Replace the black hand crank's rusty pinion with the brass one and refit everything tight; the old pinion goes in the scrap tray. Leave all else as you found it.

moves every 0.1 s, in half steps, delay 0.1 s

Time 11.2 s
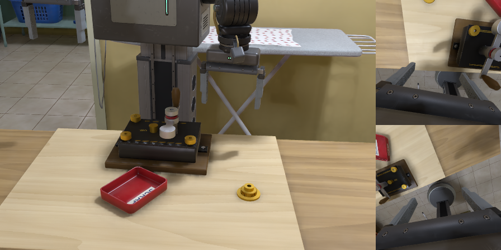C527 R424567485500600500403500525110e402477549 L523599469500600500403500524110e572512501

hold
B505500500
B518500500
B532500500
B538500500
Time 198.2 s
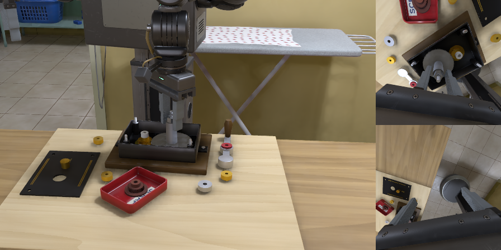C527 R394567497500600499452501587110e357480549 L490607459500600500438500578035e544515477

L498420500e500448525
L496428499e496452524
L481452495500508500500
L452486487500522500500
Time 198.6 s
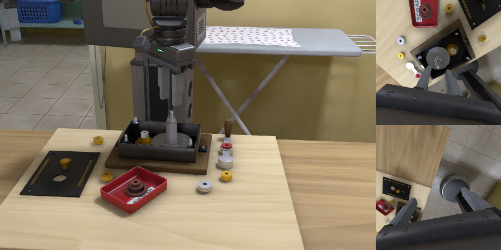C527 R394567497500600499452501587110e357480549 L489592459500600500438500579035e545505481

L427512479500546500495
L412528473500576500500
L407536474500598500500e395510492
L407540474500608500500e391510499
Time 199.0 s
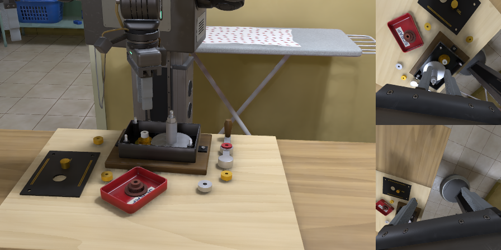C527 R394567497500600499452501587110e357480549 L473595454500600500476500597030e530506479

L407542474500614502500e390516505
L409544475498614501500e396528506
L411546475498614501500e401544504
L412548473500614500500e400562505
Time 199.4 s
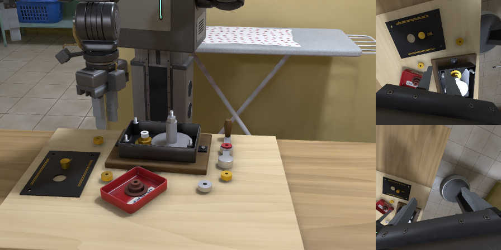C527 R394567497500600499452501587110e357480549 L454604449500600500557500582030e507509480

L418550475500612500500e406572509
L423550478498606501500e413576513
L440544484498588501500e431568515
L465536490500560502500e457550510
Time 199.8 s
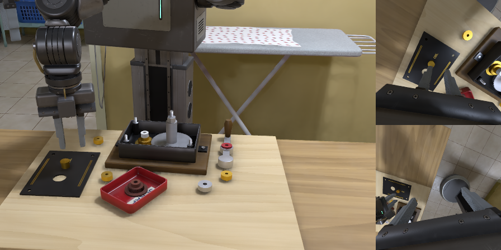C527 R394567497500600499452501587110e357479549 L436614443500600500599500517030e486524482

L485522494500534500500e478532505
L497508497
hold
hold
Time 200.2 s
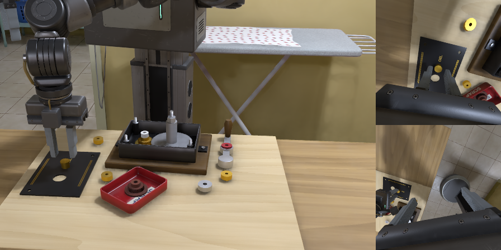C527 R394567497500600499451501587110e357479549 L433618443500600501600500495030e479532484

hold
L500512498500500502500
L500526498
L502532500500502500500
L500528500
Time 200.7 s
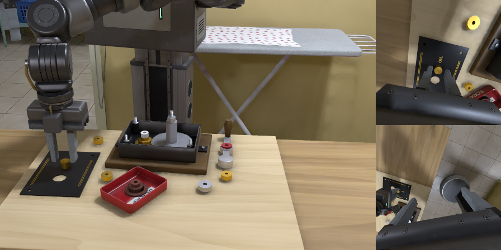C527 R394567497500600499452501587110e357479549 L433622442500600500600500495030e479533483

L500516500
L500504500
hold
L500500500500500500470
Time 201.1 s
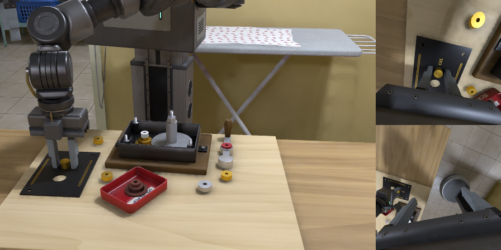C527 R394567497500600499452501587110e357479549 L433625442500600500600500494030e479536483

L500500500
hold
hold
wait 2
L500488500
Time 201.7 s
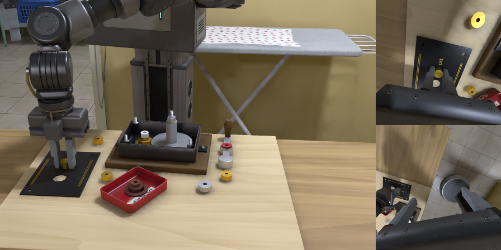C527 R394567497500600499452501587110e357479549 L433625442500600500600500494019e479536483

L500470500
L500442500
L501418502
L501406502
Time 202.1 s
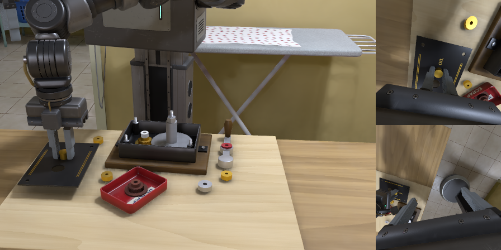C527 R394567497500600499452501587110e357479549 L433616442500600500600500494019e479532484

L505410503500498500500
L521422507500494500500
L542436514500482500500
L566446524500456500500
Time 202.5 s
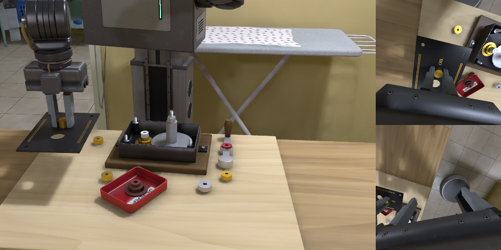C527 R393567497501600499452501587110e357479549 L436599443500600500600500498019e482520486

L585452530500430500500e610444478
L595460534500408500500e617446484
L596468539502394500500e615452492
L596474539502388500500e609460499
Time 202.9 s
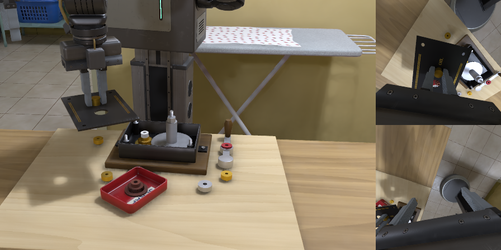C527 R394567497500600499451501587110e357480549 L454589450500600499586501551019e504508481

L596478537502390499500e606470502
L592486536502406499500e597474508
L585496532500422500500e588484508
L558518524500452500500e560506500
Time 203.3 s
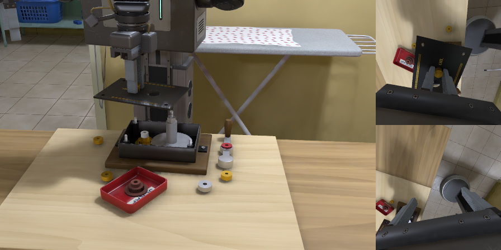C527 R394567497501600499452501587110e357479549 L474586458500600500528500596019e527501482

L532536514502478499500e531522491
L511558505502494499500e508534481
L502570500e499540477
L500558500e496534483
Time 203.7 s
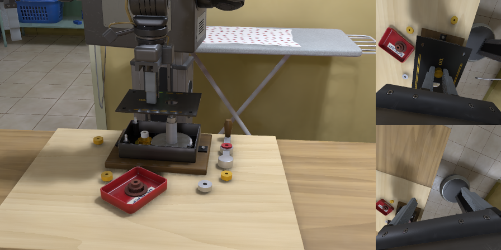C527 R394567497500600499452501587110e357480549 L480593460500600500512500599019e536505480

L500538502
L500514502
L500502502
hold
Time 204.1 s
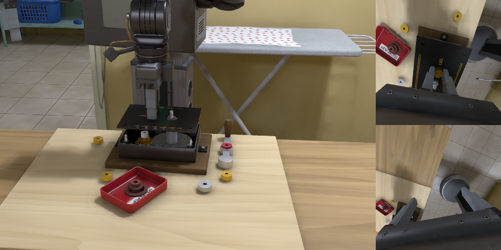C527 R394567497500600499452501587110e357480549 L480602460500600500512500599019e535510477

hold
hold
hold
hold
hold
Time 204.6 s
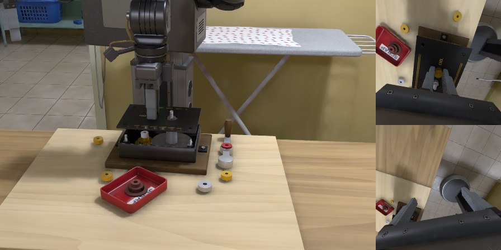C527 R394567497500600499452501587110e357480549 L480602460500600500513500599019e535510477

hold
L500500500
L502502500
L502506500500498500500
L500508502
L500510502
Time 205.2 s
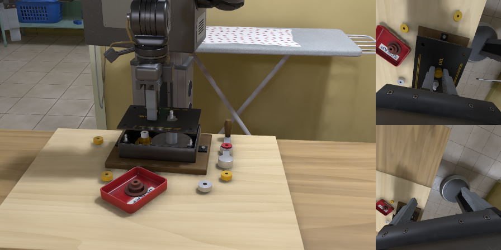C527 R394567497500600499452501587110e357480549 L480603460500600500512500599019e535511477

L500508502
L500508500
L500508500
L500508500
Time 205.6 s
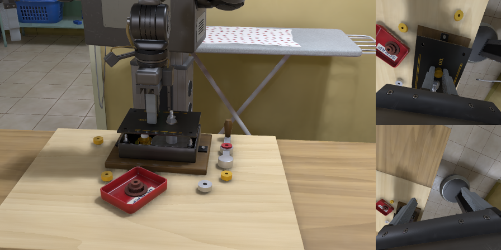C527 R394567497500600499452501587110e357480549 L480605460500600500512500599019e535513476

L500508500
L500510500
L500510502
L501508502
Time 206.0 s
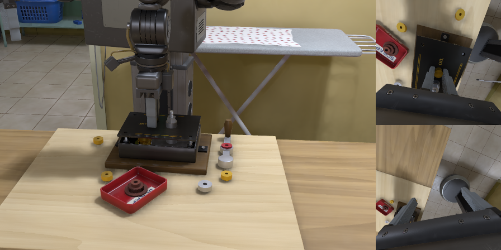C527 R394567497500600499452501587110e357480549 L480608460500600500512500599019e535514476

L502508500
L500508500
L500508500
L500508500
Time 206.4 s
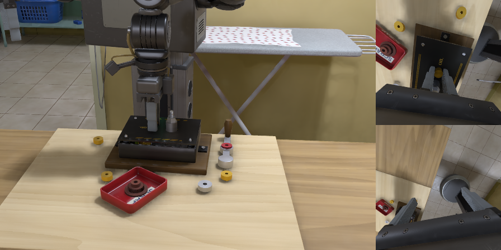C527 R394567497500600499452501587110e357480549 L480610460500600500512500599019e534516475

L500508500
hold
hold
L500502502500500500510
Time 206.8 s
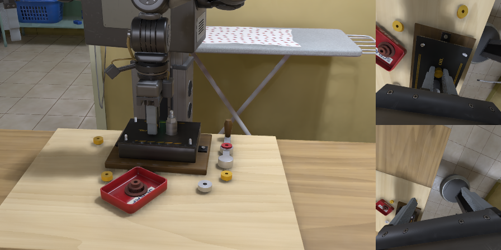C527 R394567497500600499452501587110e357480549 L480612460500600500512500599019e534517475

hold
hold
hold
L502498500
L502488500
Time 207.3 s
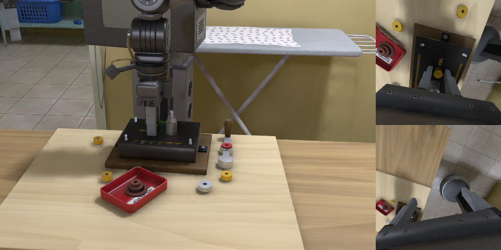C527 R394567497500600499452501587110e357480549 L480612460500600500512500599029e534517475

L500476500
L500458500
L498444500e500458516
L488448506
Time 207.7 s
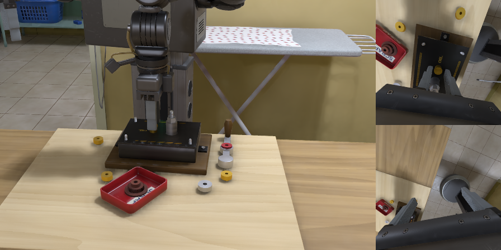C527 R394567497500600499452501587110e357480549 L480607460500600500512500599029e535514476

L473464508500498500504
L449488515500490500500
L427506522500482500500
L416524526500476500500
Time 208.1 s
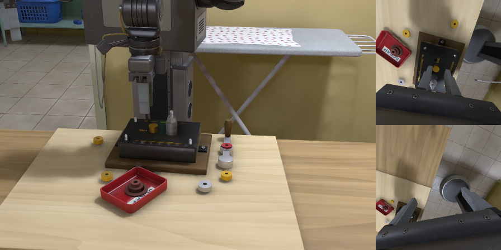C527 R394567497500600499452501587110e357479548 L474599462499600500509500600033e530509478

L412534527500470500500
L416544526500468500500
L422552525500468500500e418540499
L440558521500468500500
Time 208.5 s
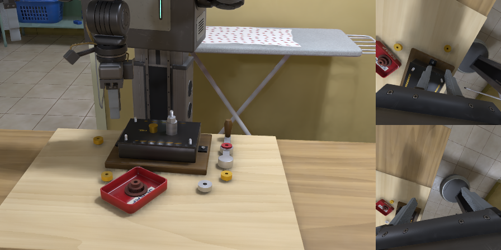C527 R394567497500600499452501587110e357479548 L458605467500600500491500600033e513515476

L456558514500472500500
L476546507500480502500
L491530502500488502500
L500514500
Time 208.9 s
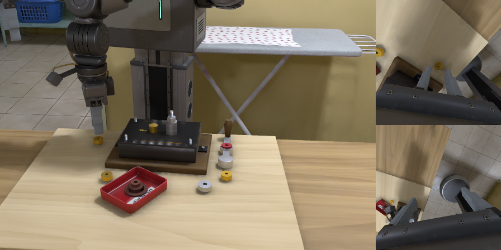C527 R394567497500600499452501587110e357479549 L445618471500600500468500595033e502524476

hold
hold
hold
L500510500
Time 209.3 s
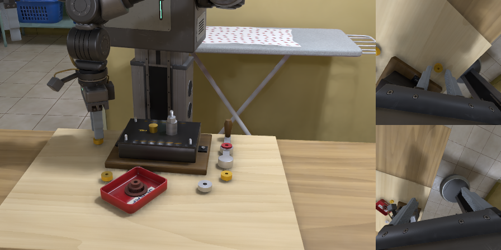C527 R394567497500600499452501587110e357480549 L445620471500600500466500594033e502526475

L502522500
L502528500
L500526500
L500516500
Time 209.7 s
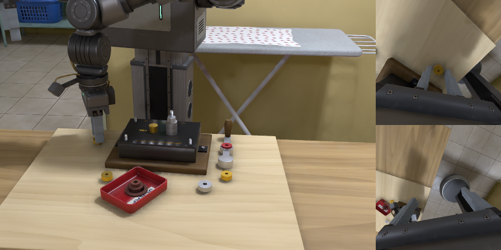C527 R394567497500600499452501587110e357480549 L445623471500600500466500594033e501529475

hold
hold
L502500500500500500467
L500500500
hold
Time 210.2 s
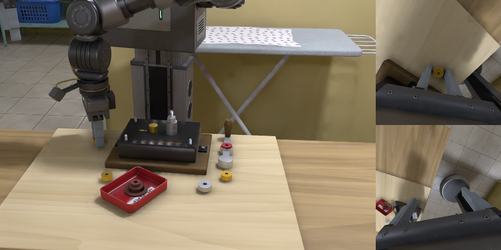C527 R394567497500600499452501587110e357480549 L445625471500600500466500594033e501530474

hold
hold
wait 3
L500490500
L502478500
